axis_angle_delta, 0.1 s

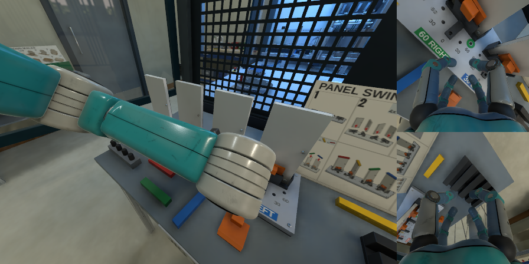R 344 -328 217, 0 0 -100, -98 21 0, 36, tips 0 -24 123, 25 0 123, 0 25 123, -25 0 123. L 377 47 78, 57 4 -82, 82 -9 57, 36, tips 0 25 123, 24 0 123, 0 -25 123, -25 0 123. Base. Head 25 37. Camera 155 37 375, 73 34 -60, 42 -91 0

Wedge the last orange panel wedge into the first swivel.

right position: 0.0 0.0 0.0; gripper: 3.7; thumb: 0.0 0.0 -0.1; index: 0.0 0.0 0.1; ring: -0.1 0.0 0.0
left position: -2.6 -1.7 0.0; rotation: 0.09 0.99 -0.04 16.6; gripper: 3.6; thumb: 0.0 0.0 0.0; index: 0.1 0.0 0.0; middle: 0.0 -0.1 0.0; ring: 0.0 0.0 0.0
base: 0.0 0.0 0.0
